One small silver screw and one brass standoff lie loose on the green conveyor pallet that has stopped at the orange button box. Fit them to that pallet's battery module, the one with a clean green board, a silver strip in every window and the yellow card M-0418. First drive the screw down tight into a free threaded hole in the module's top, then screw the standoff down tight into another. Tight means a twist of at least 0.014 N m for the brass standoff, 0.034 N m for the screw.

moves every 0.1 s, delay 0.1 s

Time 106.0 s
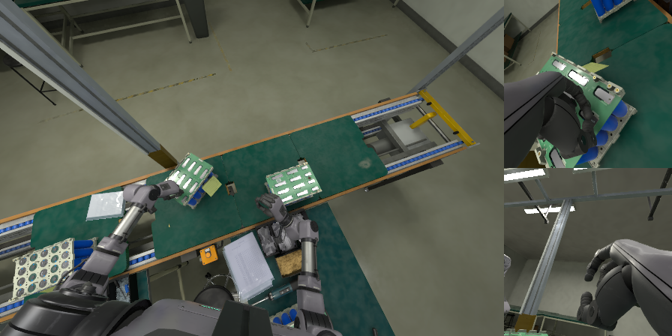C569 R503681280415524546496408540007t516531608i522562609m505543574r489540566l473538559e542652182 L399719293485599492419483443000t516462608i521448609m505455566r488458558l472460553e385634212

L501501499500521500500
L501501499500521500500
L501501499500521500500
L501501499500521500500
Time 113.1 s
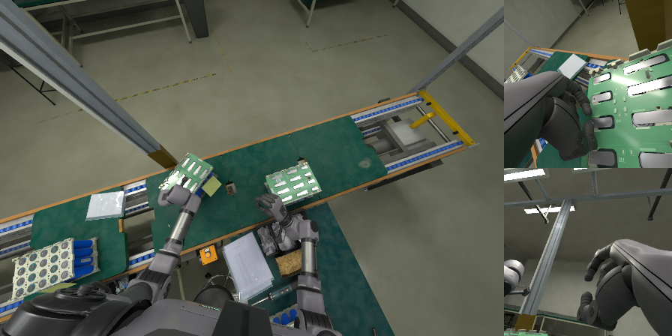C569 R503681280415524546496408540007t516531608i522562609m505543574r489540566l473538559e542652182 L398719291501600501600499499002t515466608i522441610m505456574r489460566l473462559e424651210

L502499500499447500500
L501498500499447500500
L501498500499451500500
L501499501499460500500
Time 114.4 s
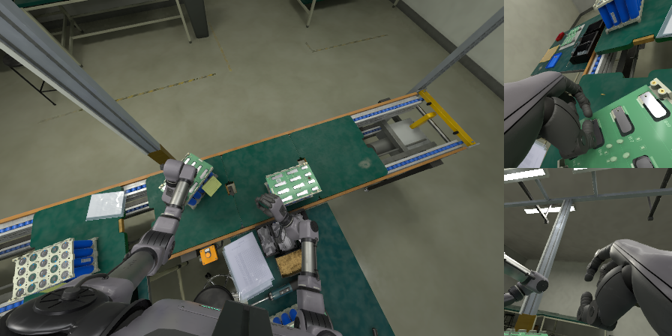C569 R503681280415524546496408540007t516531608i522562609m505543574r489540566l473538559e542652182 L400718291500600500544500590000t515462609i522446609m505456574r489460566l473462559e422649237

L500501499500503500500t501499499i500501499r500500499
L499501499500516500500t501497497i500503497m500500497r500500497l500500498
L499500500500531500500i500502498
L498500499500545500500t501495498i500504498m500500497r500500497l500500497
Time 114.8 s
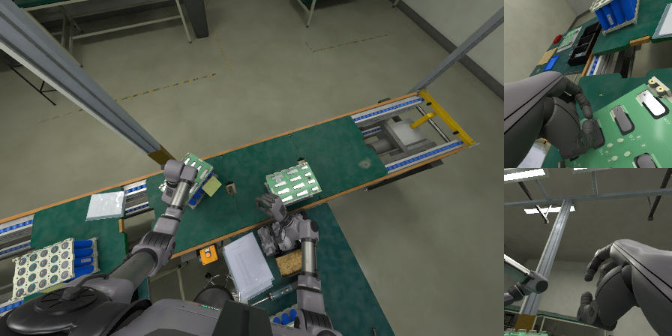C569 R503681280415524546496408540007t516531608i522562609m505543574r489540566l473538559e542652182 L399719291500600500551500586000t515463608i521447609m505456573r489460565l473462559e423649235

L498500500500553500500m500500497r500500497
L498500500500556500500t501494498i500504498m500500497l500500498
L497500500501558501500t501493497i500505497m500500497r500500497l500500498
L497500500501557500500m500500497l500500498
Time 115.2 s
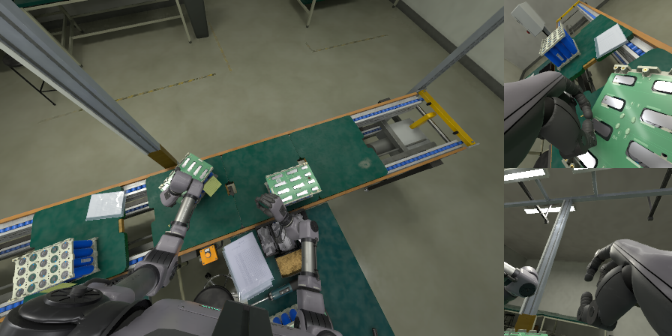C569 R503681280415524546496408540007t516531608i522562609m505543574r489540566l473538559e542652182 L399719291501600499595500533000t516462608i521448609m505456569r489460561l473462556e426652220

L497500500501558500500i500505497m500500497r500499497l500500498
L497500501501557500500m500500497l500499498
L498501501501558500500t500493497r500499498l500499498
L498501502501558500500m500499498r500499498l500499498
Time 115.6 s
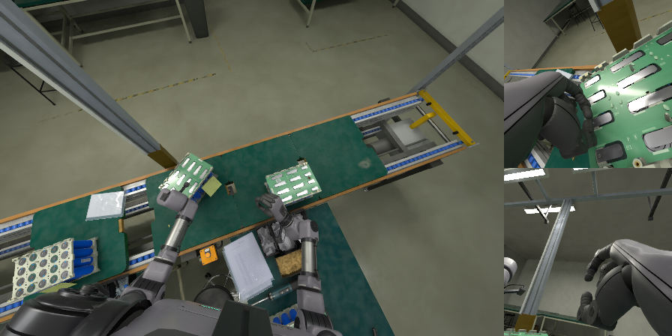C569 R503681280415524546496408540007t516531608i522562609m505543574r489540566l473538559e542652182 L398719291500600499589500455000t516462608i521448609m505456565r488459558l473462553e418649201

L498500502501557499500
L498500502500554499500
L499500502500553499500r500499499l500499499
L499500502501549499500
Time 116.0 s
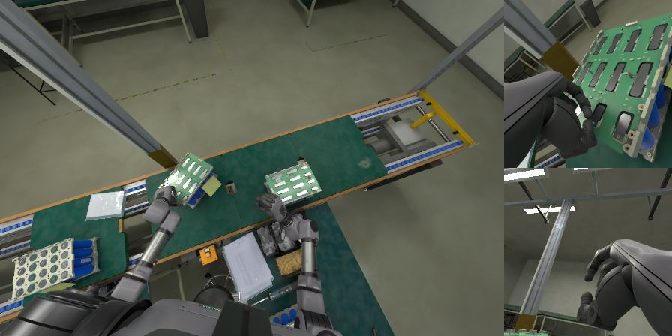C569 R503681280415524546496408540007t516531608i522562609m505543574r489540566l473538559e542652182 L398719292500600499529499404000t516462608i521448609m505455563r488458556l473461552e401641193

L499500502501546499500
L499501502500545499500
L500501502499543499500
L500501501499544499500
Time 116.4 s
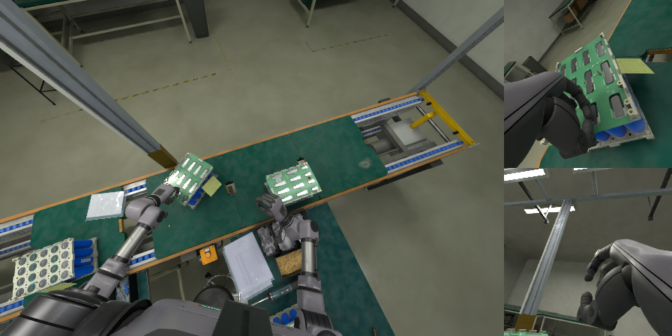C569 R503681280415524546496408540007t516531608i522562609m505543574r489540566l473538559e542652182 L398719293499600500464500407000t515462608i521448609m505455563r488457555l472460551e386633198

L501500501500547499500
L501500501500553499500
L501500501499557499500
L502500501499557499500
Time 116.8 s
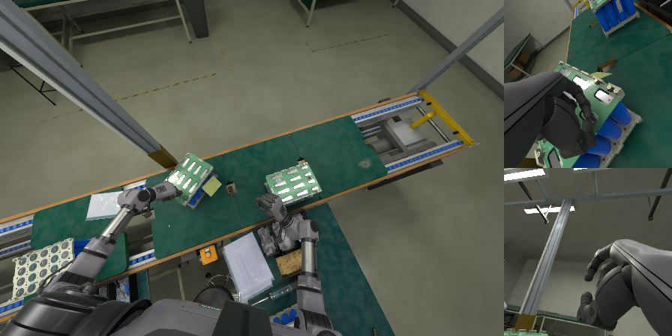C569 R503681280415524546496408540007t516531608i522562609m505543574r489540566l473538559e542652182 L399719293499600501413499450000t515462608i521447609m505455563r488457555l472460551e380630213

L502500500499558499500
L502500500499558499500
L501500499498557500500
L501500499498557500500
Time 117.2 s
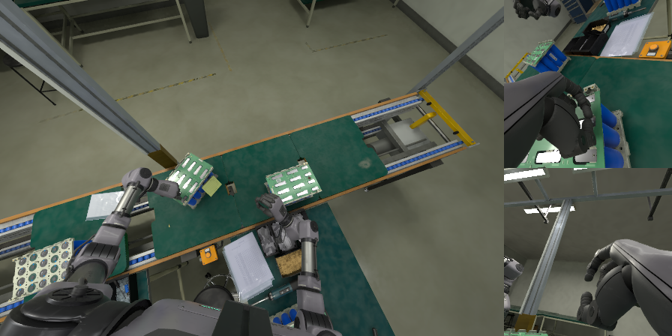C569 R503681280415524546496408540007t516531608i522562609m505543574r489540566l473538559e542652182 L400719292500600501404499528000t515461608i521447609m505455563r488457555l472460551e390637231

L501500498499555500500
L501500498499549500500
L501500499499534501500
L501500499499517501500
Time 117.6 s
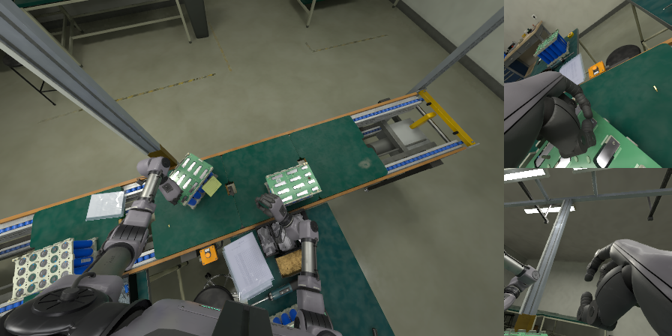C569 R503681280415524546496408540007t516531608i522562609m505543574r489540566l473538559e542652182 L400719292501600501449499586000t515461608i521447609m505455563r488457555l472460551e406642242

hold
L500500500
hold
Lt501497498i500503498
